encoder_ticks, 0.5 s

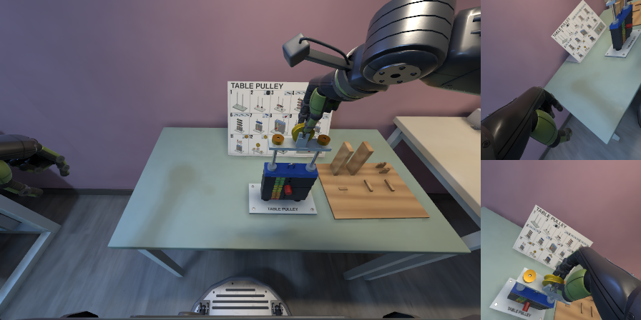R joints 120 49 -92 126 80 -87 85, 426 -146 338, 5 8 -100, 99 -11 4, 9, tips 14 32 125, 24 55 126, 6 57 125, -10 43 55, -22 42 50. L joints 59 117 -49 126 117 -55 -14, 311 397 276, 0 -1 -100, -90 43 -1, 23, tips 15 -20 125, 15 -74 125, 6 -43 74, -10 -40 66, -21 -39 60. Torso joints 338. Base. Head 0 49. Camera 98 1 584, 66 0 -75, 0 -100 0
3418,2608,1006,3480,2957,1061,3014,9,14,32,125,24,55,126,6,57,125,-10,43,55,-22,42,50,2718,3382,1489,3480,3382,1417,1892,23,15,-20,125,15,-74,125,6,-43,74,-10,-40,66,-21,-39,60,338,0,0,2048,2049,2601

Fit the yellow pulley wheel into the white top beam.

3417,2608,1006,3480,2956,1062,3014,23,15,22,125,24,65,126,6,66,126,-10,42,57,-21,41,53,2717,3382,1490,3480,3382,1417,1892,23,15,-20,125,15,-74,125,6,-43,74,-10,-40,65,-21,-39,60,338,0,0,2048,2049,2601
